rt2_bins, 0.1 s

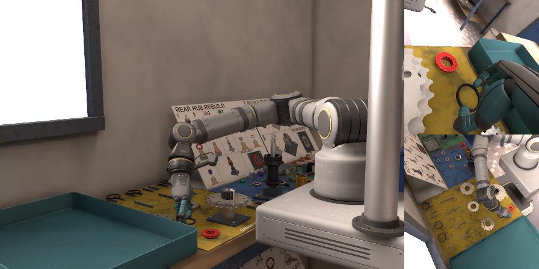R 355 195 821, -9 -6 -99, -50 86 0, 23, tips 13 14 90, 13 64 91, 5 37 56. Camera -255 859 1147, 64 -76 -13, -77 -64 -1

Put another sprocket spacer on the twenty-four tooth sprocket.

0 127 125 136 128 128 123 228 128 128 128 128 128 128 128 128 128
